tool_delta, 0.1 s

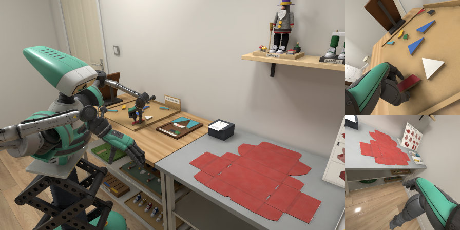R -185 499 756, 0 100 0, 100 0 -5, 96, tips 15 -12 123, 21 106 124, 4 106 125, -13 107 122, -28 104 102. L -267 697 1554, -1 100 0, 70 1 -72, 24, tips 15 -20 124, 15 -73 125, 6 -44 74, -10 -41 66, -21 -39 59. Base. Camera 725, -1 39 92, 100 3 0

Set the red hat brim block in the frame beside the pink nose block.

R500500500 L500500500500500500486t500488500i500511500m500500500r500500500l500500500 B500500500
